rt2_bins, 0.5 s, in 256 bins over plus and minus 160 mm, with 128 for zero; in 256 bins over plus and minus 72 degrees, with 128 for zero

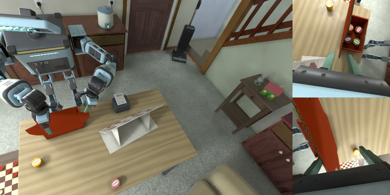R 650 -57 253, 5 -1 -100, 100 -3 5, 110. L 612 144 249, -1 -42 -91, -100 1 0, 40. Base. Camera 1194 123 1075, -49 40 -78, 45 88 17

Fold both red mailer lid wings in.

0 110 129 100 128 123 128 1 128 128 128 128 128 128 162 128 128 128
